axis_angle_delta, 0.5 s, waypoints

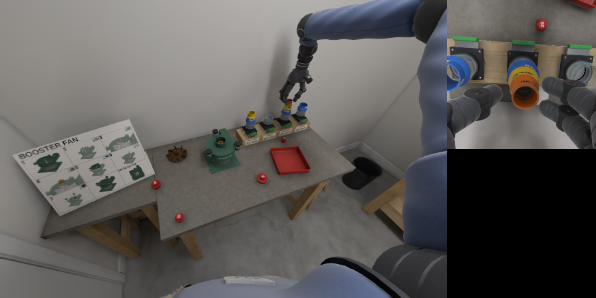R 931 -535 1032, 0 2 -100, -20 98 2, 44, tips 0 -34 177, 15 33 178, -15 33 178. Base. Camera 137 -20 1536, 68 -11 -73, -16 -99 0

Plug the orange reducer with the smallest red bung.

position: -1.7 0.5 2.8; rotation: 0.09 0.05 0.99 0.5; gripper: 4.8; thumb: 0.0 -0.2 0.0; index: 0.0 0.2 0.0; middle: 0.0 0.2 0.0
base: 0.0 0.0 0.0
